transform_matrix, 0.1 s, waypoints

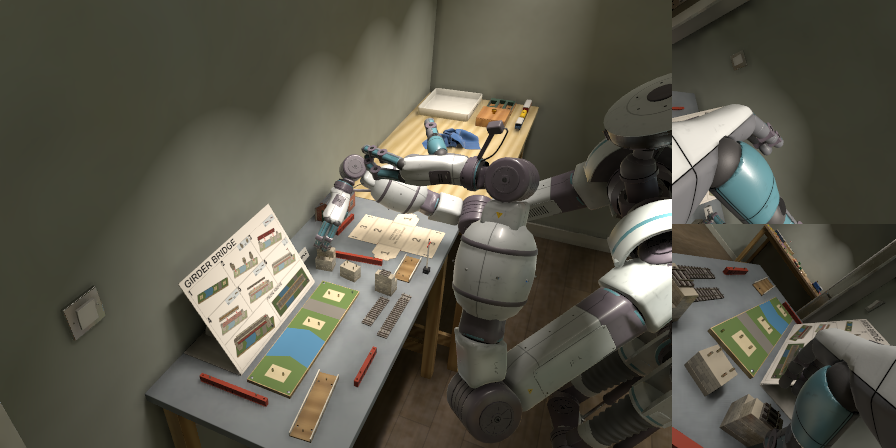R 903 -153 955, 31 13 -94, 5 99 15, 57, tips 21 19 153, 30 97 155, 6 97 154. L 636 188 1489, 57 -82 11, -80 -51 31, 119, tips 21 14 152, 30 -130 154, 6 -130 154. Camera 504 1187 1939, 22 -81 -55, -97 -25 -2
right matrix: -0.949 0.046 0.312 0.903 0.090 0.987 0.130 -0.153 -0.302 0.152 -0.941 0.955; gripper: 0.057; thumb: 0.021 0.019 0.153; index: 0.030 0.097 0.155; middle: 0.006 0.097 0.154
left matrix: 0.203 -0.800 0.565 0.636 0.262 -0.512 -0.818 0.188 0.943 0.315 0.106 1.489; gripper: 0.119; thumb: 0.021 0.014 0.152; index: 0.030 -0.130 0.154; middle: 0.006 -0.130 0.154

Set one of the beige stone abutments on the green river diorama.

right matrix: -0.948 0.045 0.316 0.904 0.089 0.988 0.125 -0.147 -0.307 0.146 -0.940 0.947; gripper: 0.058; index: 0.030 0.098 0.155
left matrix: 0.204 -0.798 0.567 0.635 0.264 -0.513 -0.817 0.189 0.943 0.316 0.106 1.490; thumb: 0.021 0.013 0.152
